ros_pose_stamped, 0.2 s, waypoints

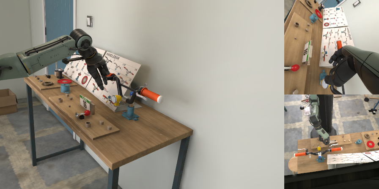R 434 273 184, 42 -3 -91, 9 100 1, 48, tips 19 23 149, 31 90 150, 8 89 150, -13 48 80. Base. Camera 450 -727 498, 17 93 -33, 98 -15 11
pose: {position: {x: 0.4343, y: 0.2733, z: 0.1836}, orientation: {x: 0.043, y: 0.976, z: -0.003, w: 0.215}}
gripper: {position: 0.0479}
thumb: {thumb_x: 0.0194, thumb_y: 0.0225, thumb_z: 0.1486}
index: {index_x: 0.0307, index_y: 0.0899, index_z: 0.1501}
middle: {middle_x: 0.0076, middle_y: 0.0893, middle_z: 0.1496}
ring: {ring_x: -0.0134, ring_y: 0.0484, ring_z: 0.0796}
base: {forward: 0.0000, left: 0.0000, turn_left: 0.000}

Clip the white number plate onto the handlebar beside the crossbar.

pose: {position: {x: 0.4149, y: 0.2835, z: 0.1822}, orientation: {x: 0.133, y: 0.966, z: -0.002, w: 0.221}}
gripper: {position: 0.0478}
thumb: {thumb_x: 0.0196, thumb_y: 0.0227, thumb_z: 0.1486}
index: {index_x: 0.0307, index_y: 0.0901, index_z: 0.1495}
middle: {middle_x: 0.0076, middle_y: 0.0897, middle_z: 0.1495}
ring: {ring_x: -0.0134, ring_y: 0.0484, ring_z: 0.0797}
